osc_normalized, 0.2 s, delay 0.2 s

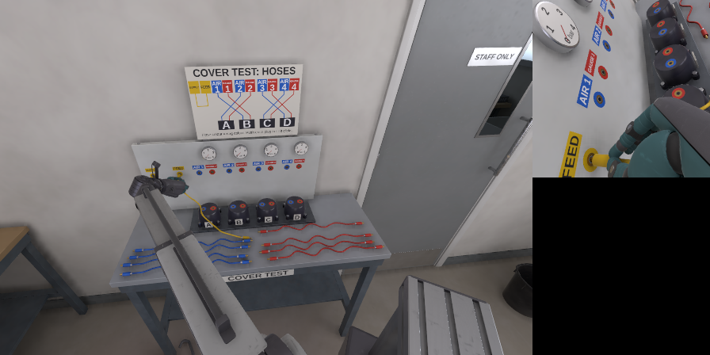R 733 -520 1070, 65 -69 -33, -74 -46 -49, 6, tips 17 43 121, 21 54 121, 4 74 123, -12 75 120, -29 75 108. Base. Head -64 35. Camera -11 93 1696, 35 -74 -57, -90 -43 0

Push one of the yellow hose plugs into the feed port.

[0.004, -0.005, -0.001, 0.000, 0.000, 0.000, 1.00, 0.045, 0.018, -0.017, 0.000, 0.000, 0.000, 0.000, 0.000, 0.000, 0.000, 0.000, 0.000, 0.000, 0.000, 0.000, 0.000, 0.000, 0.000, 0.000, 0.000]
